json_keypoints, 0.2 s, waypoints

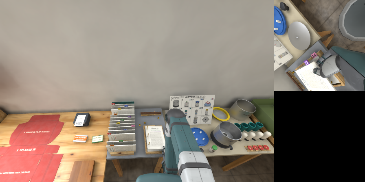R 398 33 69, 97 23 -9, -6 -16 -99, 9, tips 16 34 125, 20 59 126, 4 58 125. Base. Camera 21 185 1028, 71 11 -70, 15 -99 0
{"arm": {"points": [281.8, 5.0, 79.8, 398.9, 35.1, 83.1, 397.2, 30.5, 54.3], "thumb": [15.6, 34.1, 124.5], "index": [20.3, 58.8, 126.3], "middle": [4.0, 57.7, 125.3]}, "base": [0.0, 0.0, 0.000]}

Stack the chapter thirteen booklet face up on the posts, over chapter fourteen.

{"arm": {"points": [281.1, 4.4, 95.1, 396.8, 34.4, 77.0, 389.7, 28.9, 48.0], "thumb": [15.7, 33.5, 124.5], "index": [20.6, 59.3, 126.1], "middle": [4.0, 59.2, 125.3]}}
